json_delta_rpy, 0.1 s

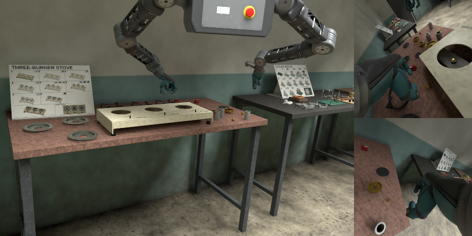R 478 -397 176, -1 0 -100, 93 -38 -1, 16, tips 17 25 106, 17 69 107, 6 43 75, -10 41 66. L 553 126 116, -1 0 -100, -29 96 0, 15, tips 17 -26 107, 17 -68 108, 6 -43 74, -10 -40 66. Base. Camera -1250 438 490, 94 -20 -27, -19 -98 6

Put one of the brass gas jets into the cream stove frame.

{"left": {"position": {"x": 0.9, "y": -1.1, "z": -17.6}}}
